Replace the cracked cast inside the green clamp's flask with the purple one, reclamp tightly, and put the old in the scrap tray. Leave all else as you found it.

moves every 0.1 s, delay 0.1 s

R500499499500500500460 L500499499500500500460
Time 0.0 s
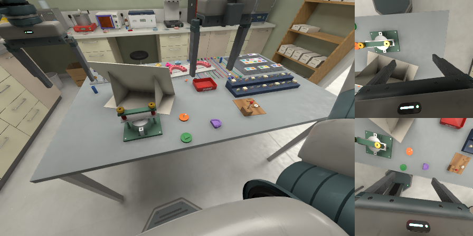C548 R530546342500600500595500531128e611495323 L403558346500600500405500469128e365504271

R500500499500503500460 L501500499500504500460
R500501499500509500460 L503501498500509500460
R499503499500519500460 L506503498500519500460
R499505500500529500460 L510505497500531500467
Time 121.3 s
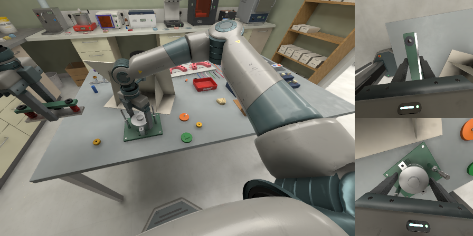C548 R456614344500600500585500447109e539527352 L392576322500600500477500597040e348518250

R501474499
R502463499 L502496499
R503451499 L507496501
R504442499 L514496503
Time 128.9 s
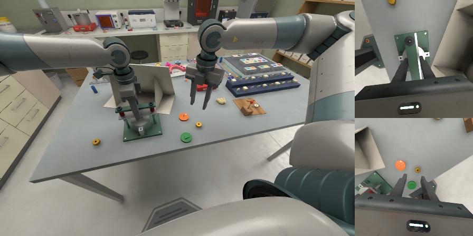C548 R525589348500600500585500447048e610521337 L455599344500600500477500597040e385520297

L500507498
L499507498
L499507499e500505502
L499505499e501503502
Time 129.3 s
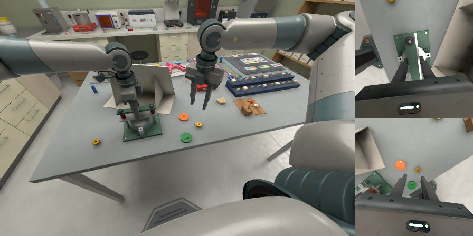C548 R525589348500600500585500447048e610521337 L455603344500600500477500597040e385521298

L500503499e501503502
Le502502502
hold
hold
R501505498 L500501498500500500520
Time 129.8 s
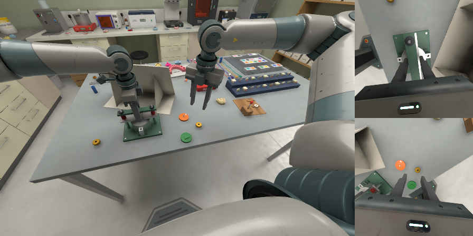C548 R525590348500600500585500447048e610521337 L455604345500600500477500597040e385522299

R502512497 L500500498
R504524496 L500498498
R506533495e504516502 L499496499
R507540494 L499491499
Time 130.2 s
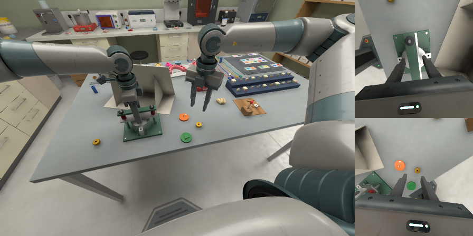C548 R526593348500600500585500447048e610523337 L455604344500600500477500597060e385522299

R507541494 L499485499
R506535494 L499474498
R504526496 L497464498e500481493
R502516497 L491456494e496477488
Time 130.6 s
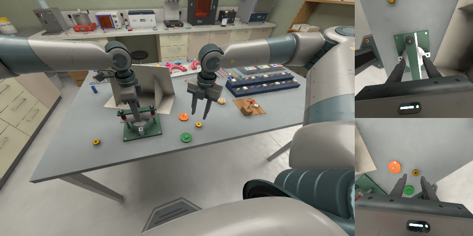C548 R528606346500600500585500447048e612529338 L455601344500600500477500597060e385520298

L484454491e490477483
L472461484e479483477
L461470479e470488471
L449481474e460496464
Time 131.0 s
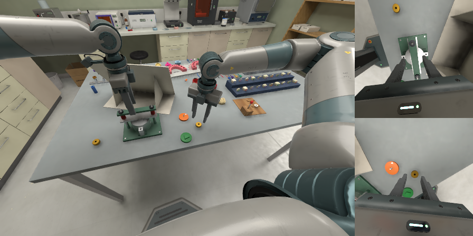C548 R529610346500600500585500447048e612531338 L451587342500600501477499597060e382513293

L442490470500500500488e455502458
L438500468e453509455
L439509468e455514455
L443519470e458520458
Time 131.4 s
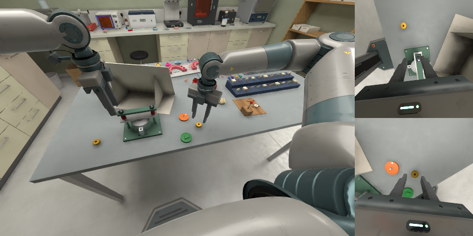C548 R529610346500600500585500447048e613531338 L434583334500600501477499597048e368512280

L448529473e463526463
L454541476e467530467
L459548479e472533472
L466549482e478530477
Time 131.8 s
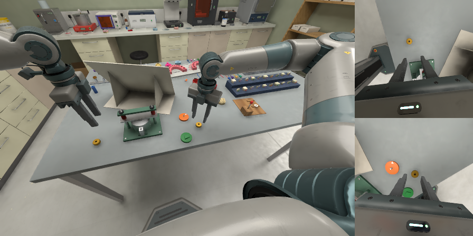C548 R529610346500600500585501447048e613531338 L417591326500600501477499597048e355520267

L473545485e483526482
L482535489
L488525492
L494514495
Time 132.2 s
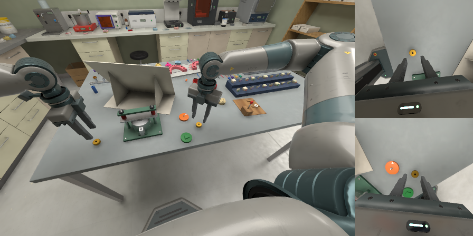C548 R529610346500600500585500447048e613531338 L407606321500600500477500597048e349528260

hold
hold
L500500499
hold
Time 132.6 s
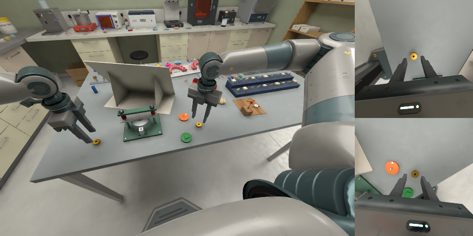C548 R529610346500600500585500447048e613532338 L406610320500600500477500597048e348530259

hold
hold
hold
hold
R501499499 L501499500
hold
R501500500
hold
hold
L501500499
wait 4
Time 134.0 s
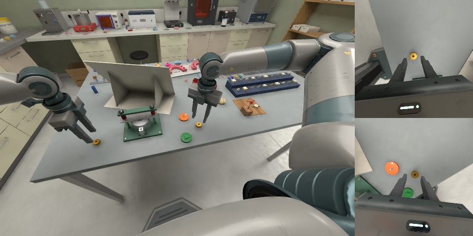C548 R529610346500600500585500447048e613532338 L406610321500600500477500597048e348530260

hold
R501503498 L500503499
R502508498 L500508498
R502517498 L500517498
R502524498 L500524498
R502528498 L500527498
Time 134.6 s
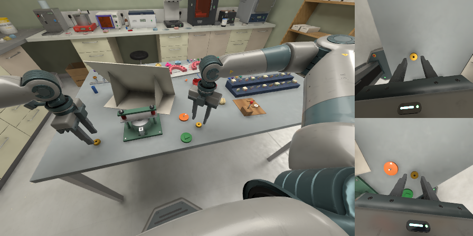C548 R529613346500600500585500447048e613533338 L406613321500600500477500597048e348532260

R502527499e498512503 L500527498
R501521499 L500521499
R501514499500500500500 L500515499
hold
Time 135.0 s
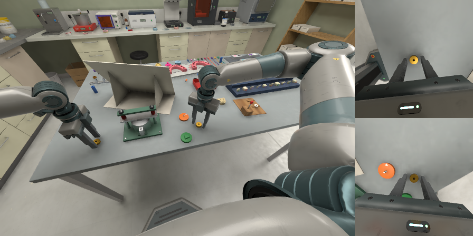C548 R530621346500600500585500447048e613537339 L406621320500600500477500597048e347536261

R500503499
hold
hold
hold
hold
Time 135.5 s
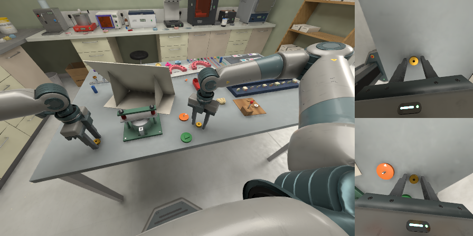C548 R530623346500600500585500447048e613538339 L406623320500600500477500597048e347537261

hold
hold
R501499499500500500474 L500499499500500500475
hold
hold
R500499499
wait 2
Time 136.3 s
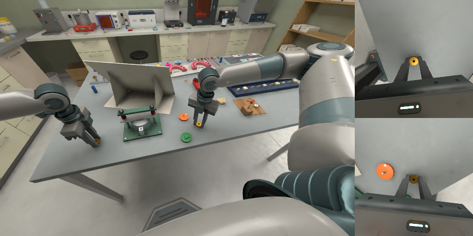C548 R530623346500600500585500447031e613538339 L406623320500600500477500597031e347537261

R500494499 L501493499
R500487499 L501486499e501491500
R498476499500498500500 L500475499500497500500e501485498
R495466498500495500500 L499466499500492500500e501480496
R487457498500488500500 L497459499500482500500
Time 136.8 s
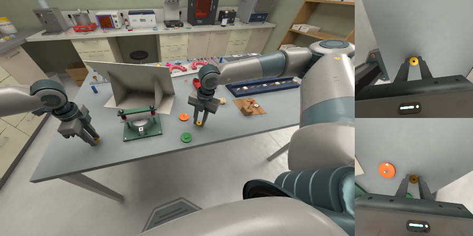C548 R529619346500600500585500448031e613536339 L406618320500600500476500597031e347535260

R478452497500480500500 L496456500500471500500
R466451496500470500500 L493458500500458500500
R457454495500461500500e457473516 L491462500500446500500e501480492
R449457494500454500500e449474518 L489466500500437500500e502480492
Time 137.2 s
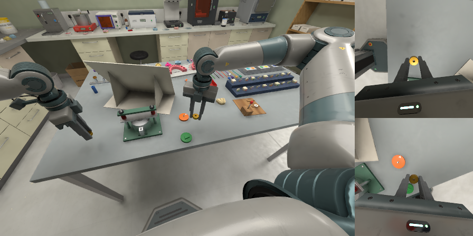C548 R522604345500600500595500469030e608529341 L404605321500600500446499584031e347529258

R444459494500450500500e444476518 L489469500500431499500e502480492
R441461494500447500500e441480516 L489470500500429499500e502481492
R440462494500446500490e439483515 L489471500500428500500e502481492
R439465497501445501500e438487513 L489471500500428500500e504481493
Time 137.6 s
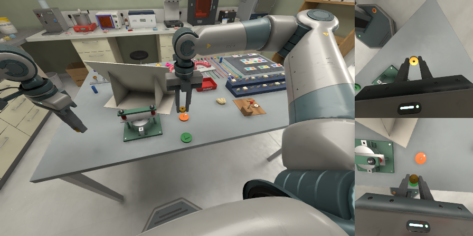C548 R505592344500600500597500523030e592521346 L401596321500600500403500525031e348522255

R439469500501444501500e438492511 L489471500500427500500e503481493
R441478504500444501500e439499510 L489471501500427500500e504481493
R444486508500446500500e442505509 L490471501500427500500e504480493
R452495510500453500500e450509507 L490471501500427500500e505480493
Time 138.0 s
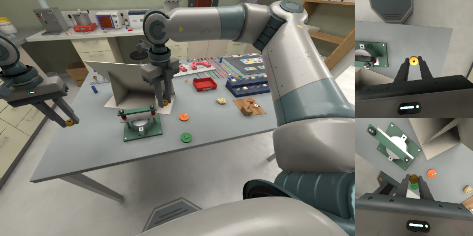C548 R486583345500600500567500574030e573517350 L397587321500600500414500449031e349516252

R461501511501462501500 L490472501500428500500e506480494
R474506508501473501500 L491477500500432500500e505482493
R485507505501483501500 L492483500500437500500e505485495
R493506503 L494492500500448500500
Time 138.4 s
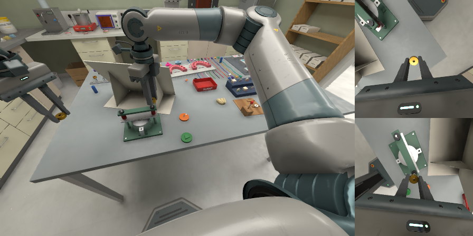C548 R473583348501600500532500595030e559520352 L394579322500600500474500403031e350510249

L495499500500459500500
L497505500500474500500
L498508499500485501500
L500507499500493501500
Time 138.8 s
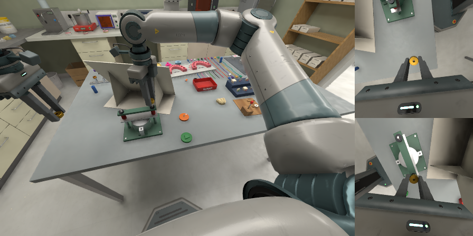C548 R472584349500600500527500596030e557521352 L392579322500600500517500402031e351507247

L501504499
hold
hold
hold
hold
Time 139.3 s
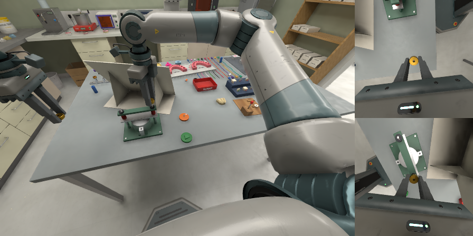C548 R472584349500600500527500596030e557521352 L392581322500600500521500402031e351508248

hold
R502499499
R503499499 L502498500
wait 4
R501501499500495500500
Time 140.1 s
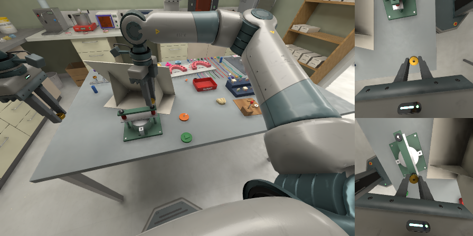C548 R472584349500600500527500596030e557521352 L392581322500600500521500402031e351508248

R501503500500490500500
R501506500500485500500
R501507500500484500500
R501507499500487500500
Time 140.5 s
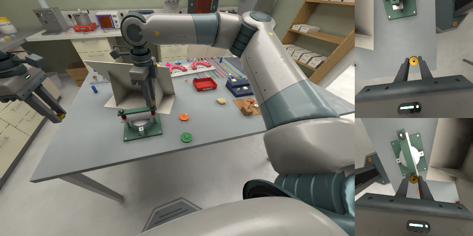C548 R472586349500600500517500599030e557522353 L392581322500600500521500402031e351508248

R501506499
R501505499
R501504499
hold
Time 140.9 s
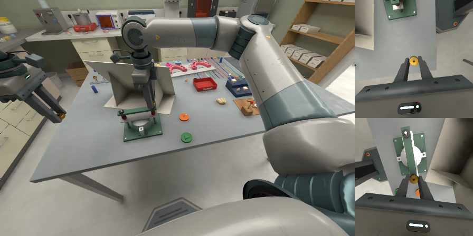C548 R472588349500600500508500600030e557525353 L392581322500600500521500402031e351508248

hold
L501499499
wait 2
R501499500500524500500
R501499500500547500500e501491498
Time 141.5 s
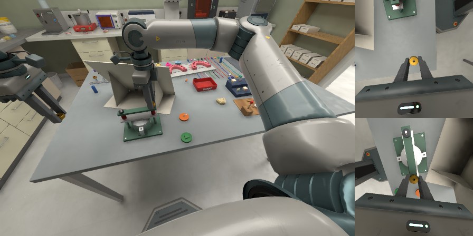C548 R472589349500600500508500600030e557525354 L392581322500600500521500402031e351508248

R501500500500567500500
R501500500500574500500
R501500500500577500500e500485496
R501500500500578500500
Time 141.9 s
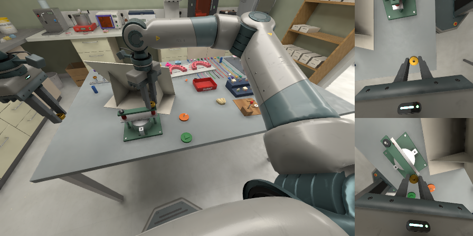C548 R472589349500600500562500579030e557522353 L392581322500600500521500402031e351508248

R501500500500578500500
R501500500500578500500e499484495
R501500500501578500500
R501500500501578500500
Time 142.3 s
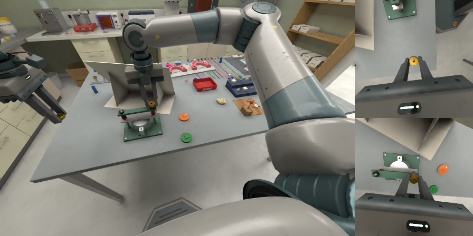C548 R472589349500600500600500506030e557517351 L392581322500600500521500402031e350508248

R501500500500579500500e497481493
R501500500500580500500
R501500500500581500500
R501500500500581500500e495479491
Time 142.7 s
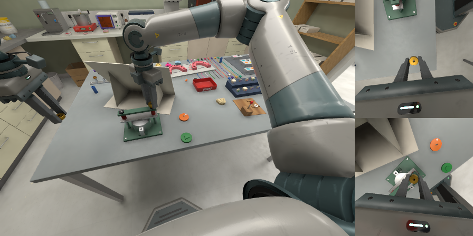C548 R472589349500600500570500428030e557511349 L392581322500600500521500402031e350508248

R501500500500581500500
R501500500500582500500
R500500500500582500500e491477488
R500500500500582500500
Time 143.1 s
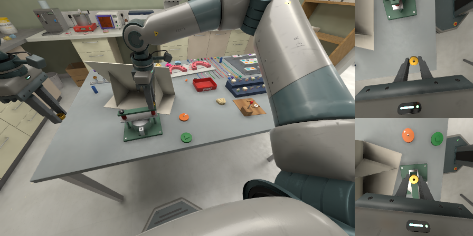C548 R472589349500600500489500401030e556504346 L392581322500600500521500402031e350508248

R500500500500582500500
R500500500500582500500e488474484
R501500500500582500500
R501500500500582500500
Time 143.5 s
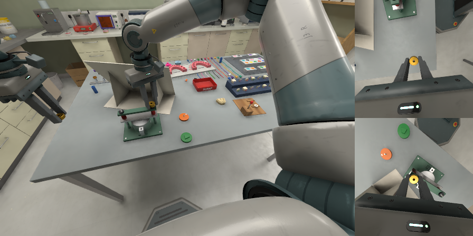C548 R472589349500600500415500447030e553496342 L392581322500600500521500402031e350508248

R501500500500582500500e483472480
R501500500500582500500
R501500500500582500500
R501500500500582500500
